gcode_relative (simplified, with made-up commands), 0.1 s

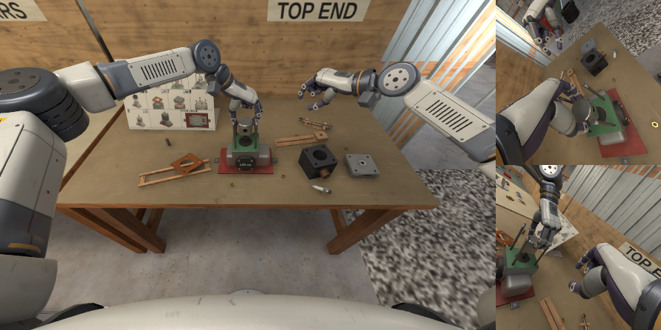R 638 -184 265, 33 38 -87, 57 66 50, 17, tips 15 24 124, 15 69 126, 7 43 74, -10 41 66, -21 39 60. L 621 7 203, 4 0 -100, -17 99 0, 47, tips 15 -14 124, 24 -76 126, 7 -76 125, -10 -42 58, -21 -41 53. Base. Head 0 50. Camera 127 0 569, 64 0 -77, 0 -100 0

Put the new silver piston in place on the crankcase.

T2 G91 G1 X-0.4 Y-0.1 Z-5.6 A0.0 B0.0 C0.0 S31.9
T2 M100 (thumb) 0.0 -1.2 -0.1
